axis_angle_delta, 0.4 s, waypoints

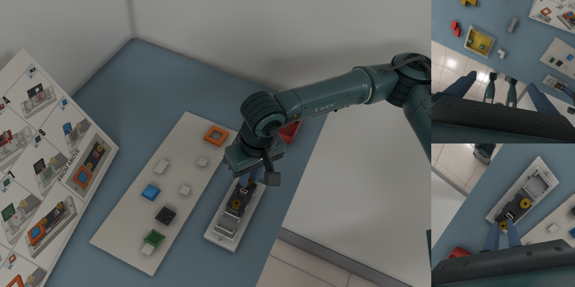R 390 -368 57, 0 0 -100, 76 65 0, 17. L 507 88 329, 0 0 -100, 0 -100 0, 110. Base. Camera 393 62 739, 10 -59 -80, -98 -22 4

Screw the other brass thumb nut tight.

right position: 0.0 0.0 0.0; rotation: 0.00 0.00 -1.00 51.7; gripper: 0.0
